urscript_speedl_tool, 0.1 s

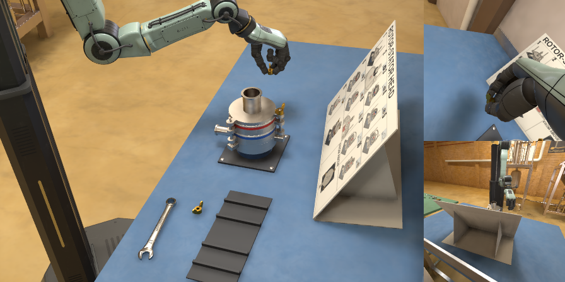R 85 928 1505, 1 100 0, 98 -1 20, 9, tips 20 40 149, 30 69 149, 8 69 150, -13 52 67. Base. Camera 1110, -6 62 78, 100 9 0

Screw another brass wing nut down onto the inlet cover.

speedl(in_tool([-0.105, -0.169, -0.100, -0.02, -0.03, 0.23]), a=5)
rq_move(255)
set_thumb([0.000, 0.000, 0.000])
set_index([0.000, 0.000, 0.000])
set_middle([0.000, 0.000, 0.000])
set_ring([0.000, 0.000, 0.000])
set_base([0.000, 0.000, 0.00])
